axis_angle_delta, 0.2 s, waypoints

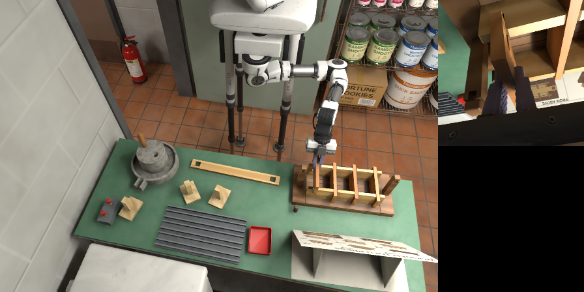R 620 314 142, 44 2 -90, -5 100 0, 11. Base. Camera 1382 144 1321, -55 -17 -82, -22 97 -6

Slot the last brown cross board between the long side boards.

position: 0.0 0.0 -4.0; rotation: 0.82 0.54 0.16 1.2; gripper: 0.1
base: 0.0 0.0 0.0
